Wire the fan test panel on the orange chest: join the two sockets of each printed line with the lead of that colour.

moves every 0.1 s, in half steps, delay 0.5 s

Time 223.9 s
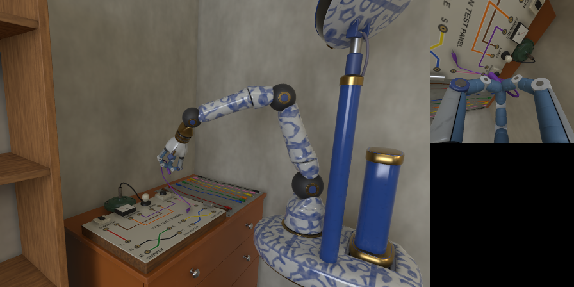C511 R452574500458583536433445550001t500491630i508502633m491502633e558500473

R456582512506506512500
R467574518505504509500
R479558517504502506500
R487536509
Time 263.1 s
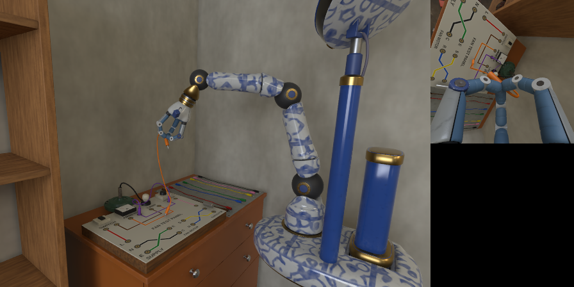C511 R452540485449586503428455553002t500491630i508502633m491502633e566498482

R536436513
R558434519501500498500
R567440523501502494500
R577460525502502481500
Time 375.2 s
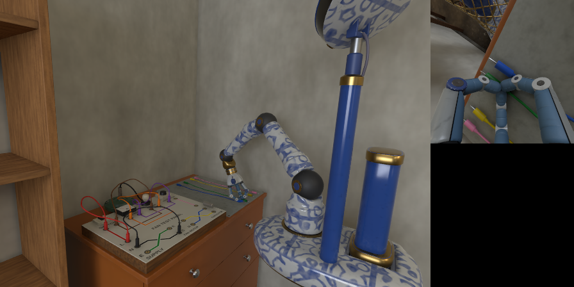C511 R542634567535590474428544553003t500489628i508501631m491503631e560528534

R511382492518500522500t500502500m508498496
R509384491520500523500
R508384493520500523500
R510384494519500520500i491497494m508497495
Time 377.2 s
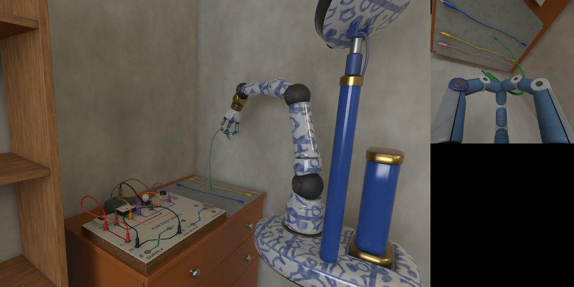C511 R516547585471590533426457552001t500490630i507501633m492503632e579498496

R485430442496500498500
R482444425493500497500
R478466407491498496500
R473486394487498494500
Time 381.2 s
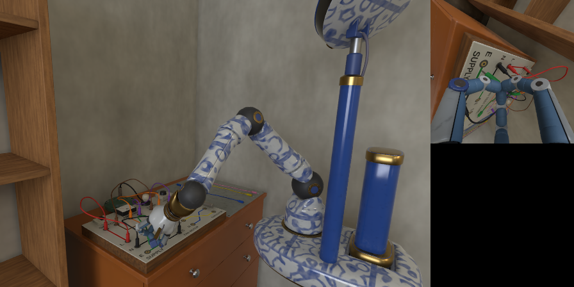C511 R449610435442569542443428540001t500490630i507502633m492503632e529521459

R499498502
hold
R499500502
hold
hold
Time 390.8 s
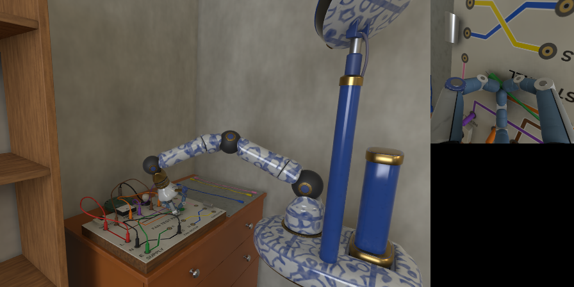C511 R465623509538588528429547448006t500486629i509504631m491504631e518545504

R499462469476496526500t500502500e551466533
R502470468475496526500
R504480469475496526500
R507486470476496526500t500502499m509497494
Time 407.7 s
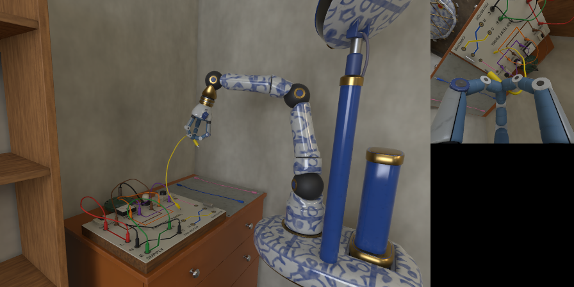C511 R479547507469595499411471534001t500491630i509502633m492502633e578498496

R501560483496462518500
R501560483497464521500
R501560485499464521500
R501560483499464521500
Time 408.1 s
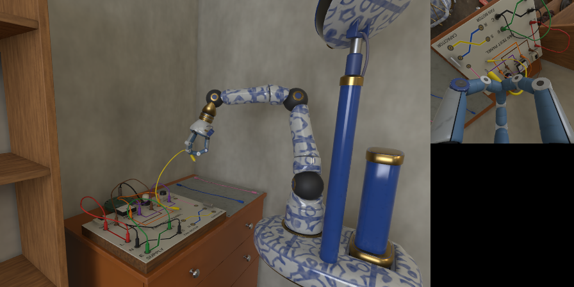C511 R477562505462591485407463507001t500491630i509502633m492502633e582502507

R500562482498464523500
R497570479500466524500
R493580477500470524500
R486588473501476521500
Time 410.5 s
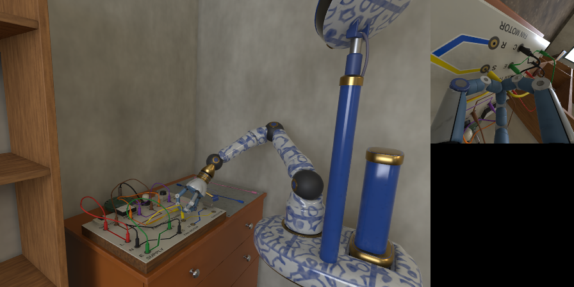C511 R471616488449570450450429451001t500491630i509502633m492502633e572539545

R506504505502500501500t500503499i488496492m511496492
R514506509t500506496i485494488m515494488
R510510507i484493487m516493487
R503516504499500502500t500507496
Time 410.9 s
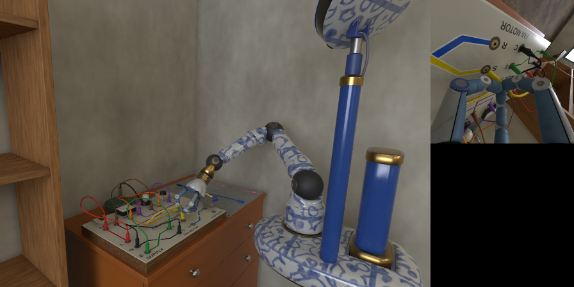C511 R471616488449570450450429451001t500491630i509502633m492502633e571539545

R500520500
R500522500
R500518500
R500512500i483492487
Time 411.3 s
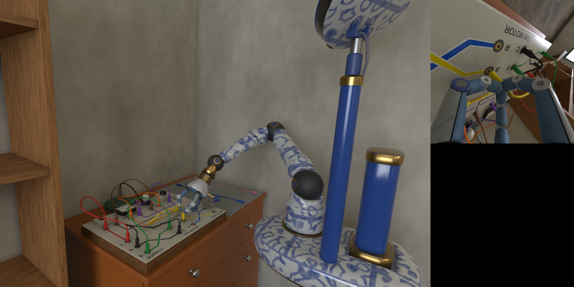C511 R472617489449570450450429450001t500492630i509502633m492502633e573539545

hold
hold
R498504499t500503497i485492489m514492489
R500496500t500498500i493497494m506496494
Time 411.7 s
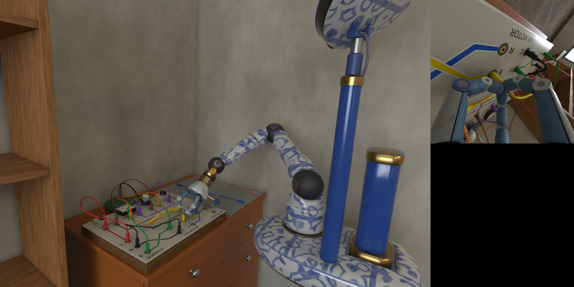C511 R472619490448569450451428450000t500493630i509504633m492504633e573541547

R503490504t500492502i503502498m497502498
R507486508t500491502i506505499m493505499
R515474516i507506500m493506500
R523464522501502498500i505504501e539494503
R529450532502502487500t500499501i502501501m498501501e542480496
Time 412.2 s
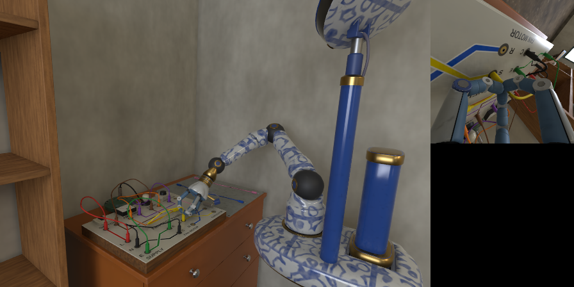C511 R472619490448569450451428450000t500494630i508504633m492504633e573541546

R532438540501504479500
R530438539500506471500
R528446538500506467500
R533456547501508465500
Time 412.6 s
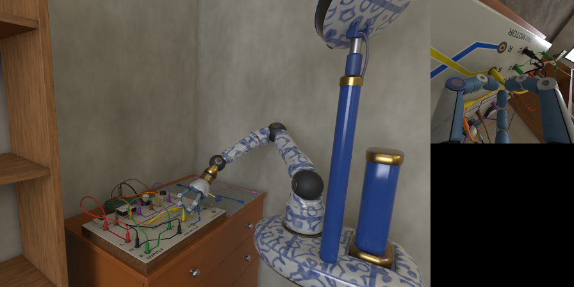C511 R474616491448570450451428450014t500484632i513507632m487507632e576540546

R540468555501514465500
R549482565498518466500
R555496575498520468500
R559502581499520471500
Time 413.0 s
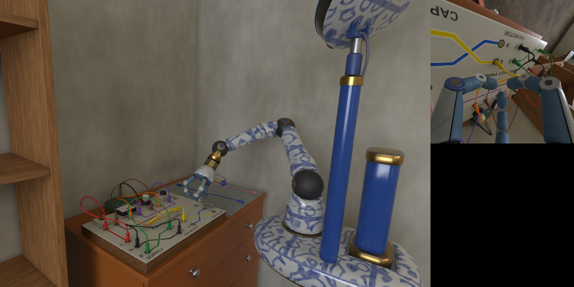C511 R481604499457577453439437452018t500483633i515508633m485508633e584533543

R560502579500520471500e516494494
R560502579501522470500e512494494
R560504579501524470500e505492494
R560504579503524470500e500494496
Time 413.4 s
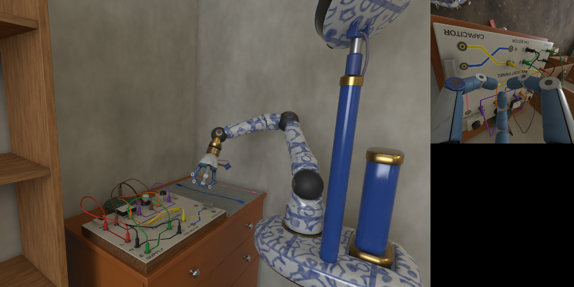C511 R491597511473586456421454459018t500483633i515508633m485508633e586525538

R561502582504522469500e497498496
R559502581506522469500e494500499
R559504581507524472500
R561504580507524472500
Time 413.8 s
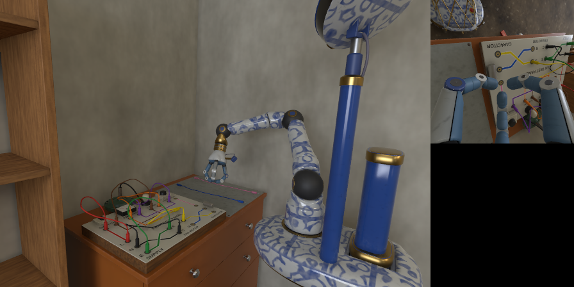C511 R504597529486590459408473473018t500483633i515508633m485508633e590524537

R560502579507524470500
R557502580509524471500
R559504581509522471500
R561504580511522472500e485522517
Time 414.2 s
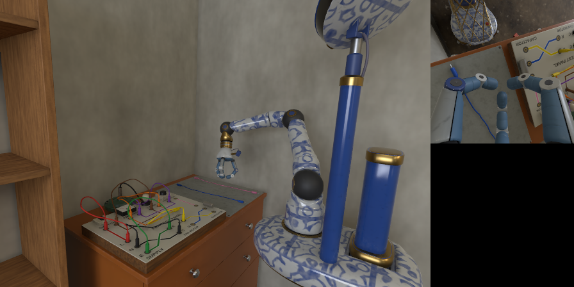C511 R518598546498592462401494490018t500483633i515508633m485508633e591523536

R560506579513524473500
R558514578513524473500
R555528575513522473500
R546554566512520475500
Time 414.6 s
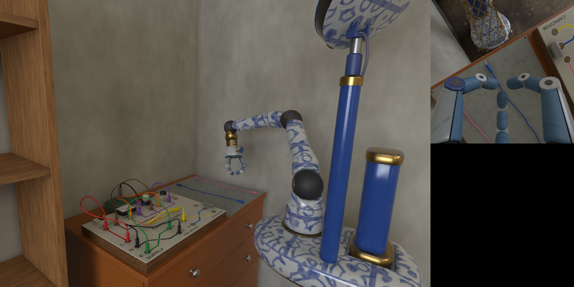C511 R531598563510593465401514509018t500483633i515508633m485508633e588524537

R539578554513516477500
R530588543512514479500e484552528
R525586536510512483500e485554526
R518570526510508487500e487540518
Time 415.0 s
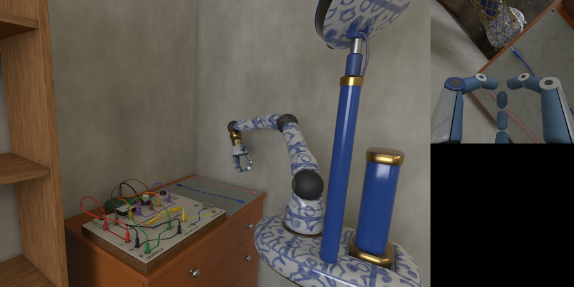C511 R545599581523592469409532528018t500483633i515508633m485508633e585530541

R510546516508504493500
R506522507504502495500
hold
R500500500
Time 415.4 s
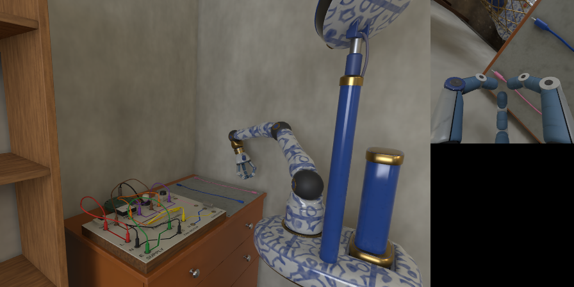C511 R554614593535590472421544542018t500483633i515508633m485508633e581540547

hold
hold
hold
R510512494500498500500
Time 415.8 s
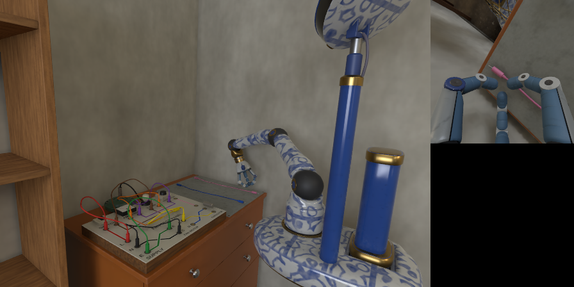C511 R557625597539588475426547548018t500483633i515508633m485508633e579547550

R521526488499496502500
R521534488499496502500
R516538490
R509534495
R503524499
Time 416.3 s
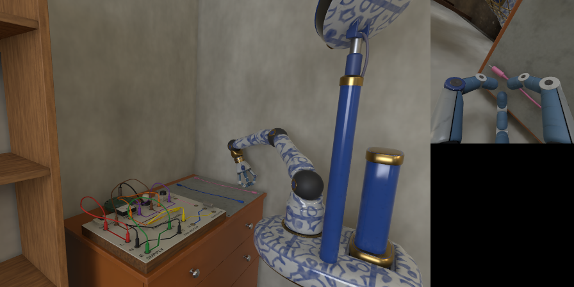C511 R557625597540588475426547548018t500483633i515508633m485508633e579547550

R500512500500498500500
Rt500504501i495498500m505498500
hold
Rt500504501i495498500
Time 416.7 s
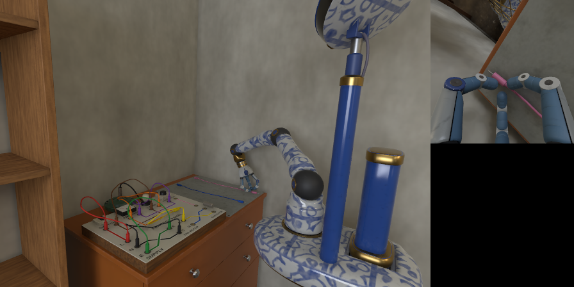C511 R562632595540588476425547546018t500483633i515508633m485508633e582546550

Ri495498500
Ri500500499m500500499
Rt500499500i499499499m501500499
Rt500501500i496498497m504498498
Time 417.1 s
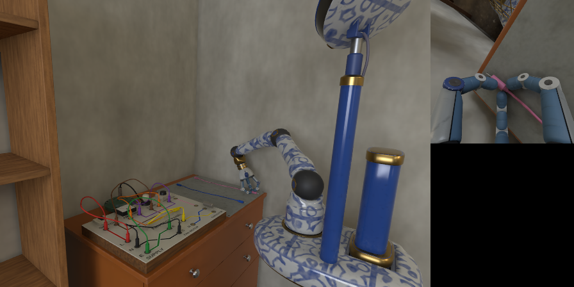C511 R562634595540588476424547546016t500483632i514507633m486507632e582547551

Rt500503499i494497496m506497497
R500510500
Ri494497496
Rt500503500i493497496m506497496
Ri493497496m507497496
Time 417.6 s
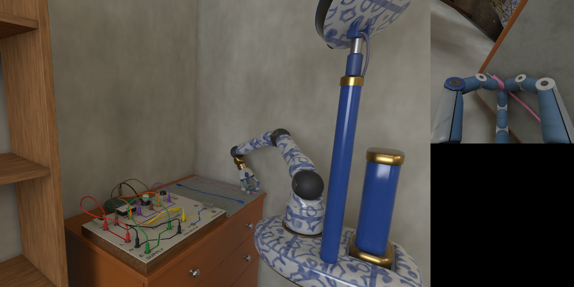C511 R562634594540588476424547545012t500484632i511506633m489506633e582547551

hold
hold
Rt500501502i494497496m506498496
hold
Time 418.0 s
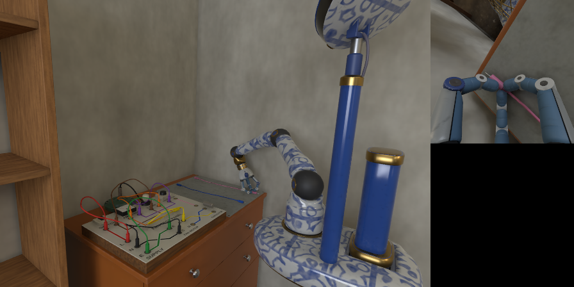C511 R562634595540588476424547546009t500485629i510505632m490505632e582547551

hold
hold
hold
hold
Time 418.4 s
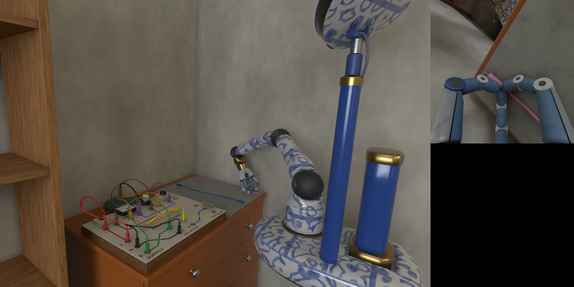C511 R562634595540588476424547546005t500487628i508503631m491503631e582547551

hold
hold
hold
hold
hold
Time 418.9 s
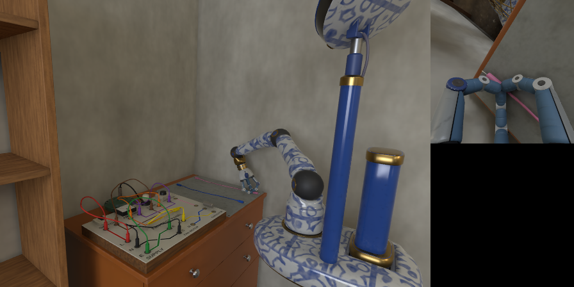C511 R562635595540588476424547546003t500489627i508502631m491502631e582548551

hold
R500480500
R500450500501500503500
R504418497506500505500t500501501i493499496m507499496e525446476
R507400494511498510500i492499496e534428465
R507390494512498512500m507498496e534422456
R507388494514500513500t500501501i492498496m508498496e532426451
R507388494515500511500e529432448
R509388495515498511500t500501500i492498495
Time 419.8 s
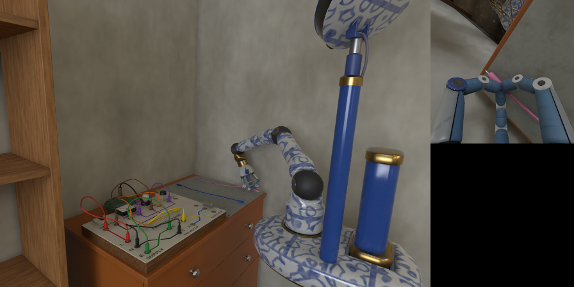C511 R562627595539589477424545546004t500488629i508502631m491502631e583544549

R506388496514498513500t500502500i491498495m509498495
R507390494514498513500
R507390494514500513500
R506390496514500513500i490497494m509497494e513466455
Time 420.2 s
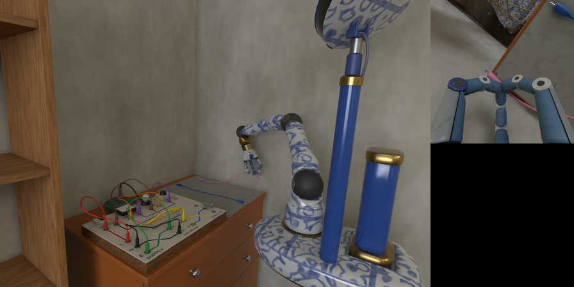C511 R563603594531594487420533549002t500490630i508502632m491502632e590528540

R496394503515498514500t500502499e509474462
R484400510519498516500e503478466
R463418522524498520500m510497494
R448440535527498522500
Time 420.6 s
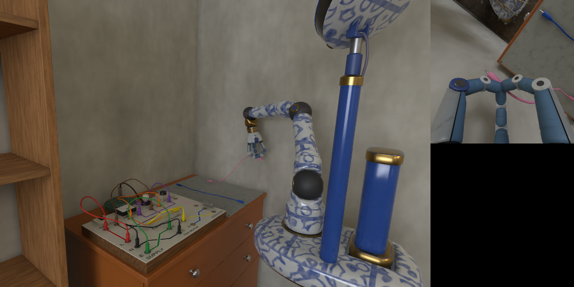C511 R565579593522598499416519551002t500491630i508502633m491502633e595514527

R436462542527498522500
R428480545527498522500
R427490547525496521500
R427492547525496521500
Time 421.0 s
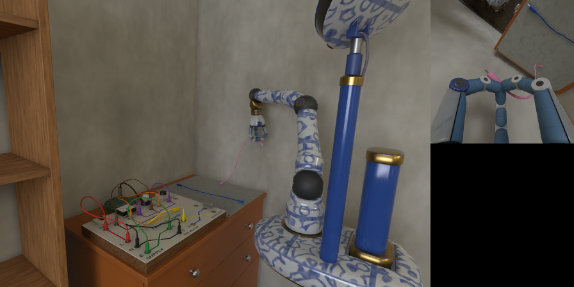C511 R563558593512599510414505552002t500491630i508502633m491502633e597508518

R427492547527498522500e494508513
R431490542525498521500
R445474518520498518500
R463454489515498511500
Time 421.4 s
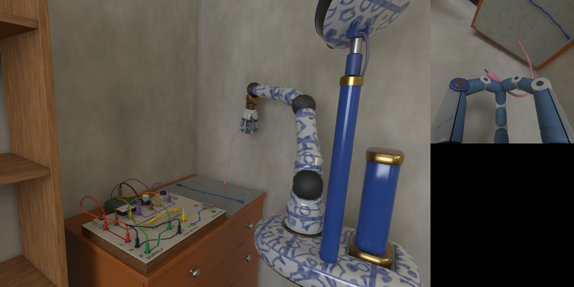C511 R547548604494594532415478548001t500491630i508502633m492502633e594507517

R484438464508498506500t500502500i491498495m509498495
R497434450t500501500i492498495m508499495
R502438435495500497500
R501448423486500493500t500502499i491498494m509498494
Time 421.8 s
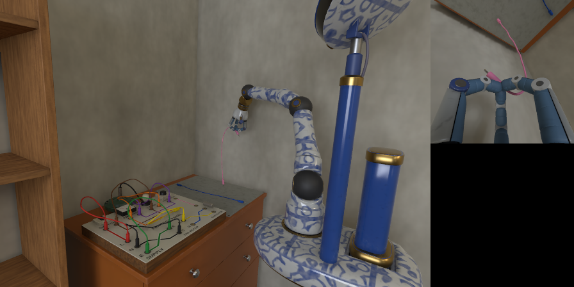C511 R532545614480585548419458541001t500491630i508502633m492502633e592509520

R500468411477500489500i490497494m509497494
R502486403469500485500t500503498i490497493m509496493
R503494402466500484500m509496494
R503500402465500485500e489498499
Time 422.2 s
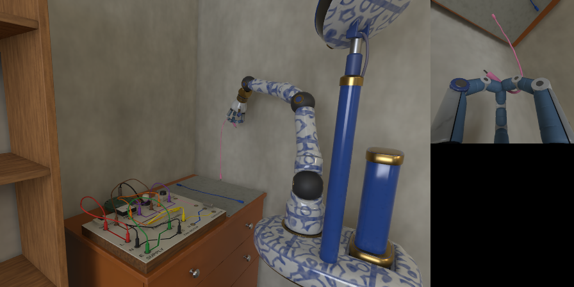C511 R528532605476582552420453538001t500491631i508502634m492502633e591504513

R502516403473500487500t500503499e503488475
R504534409482500491500e508478442
R503546415
R499554428495500497500m510496493
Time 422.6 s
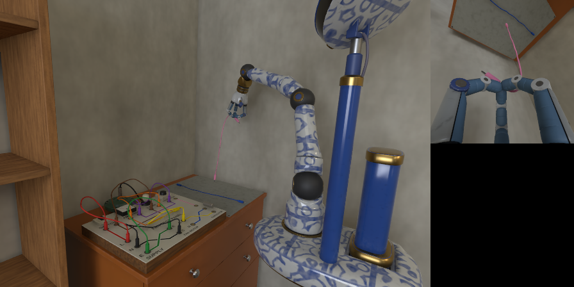C511 R529526585484592537417467545001t500491631i508502633m492503633e588501506

R476564453492506498500i489497493
R449570478489510499500
R429570504487512498500
R417566516487514498500
